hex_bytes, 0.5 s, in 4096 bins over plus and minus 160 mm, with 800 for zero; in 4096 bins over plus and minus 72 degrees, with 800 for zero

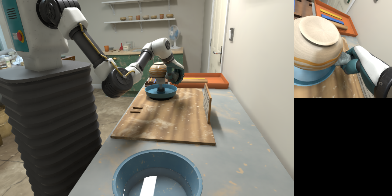R 131 292 986, -3 100 -1, 78 3 62, 0, tips 15 47 121, 22 59 125, 4 55 124, -13 51 122, -28 54 109. Base. Camera 412, -2 36 93, 100 5 0

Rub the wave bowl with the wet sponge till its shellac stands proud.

83E85B8468088307A2FFF800800800800800800800800800800800800800800800800800800
